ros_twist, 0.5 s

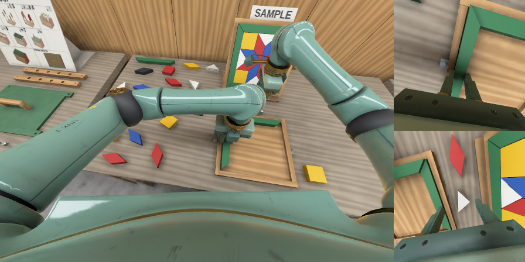R 508 -256 86, 0 1 -100, 98 -18 0, 72. L 343 -118 42, 0 0 -100, -17 -98 0, 24. Base. Camera 140 -2 484, 48 -1 -88, -2 -100 0

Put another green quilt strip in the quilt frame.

right_twist: {linear: {x: 0.000, y: 0.000, z: 0.000}, angular: {x: 0.00, y: 0.00, z: 0.00}}
right_gripper: {position: 0.072}
left_twist: {linear: {x: -0.002, y: 0.004, z: -0.014}, angular: {x: 0.00, y: 0.00, z: 0.00}}
left_gripper: {position: 0.000}
cmd_vel: {linear: {x: 0.000, y: 0.000}, angular: {z: 0.000}}
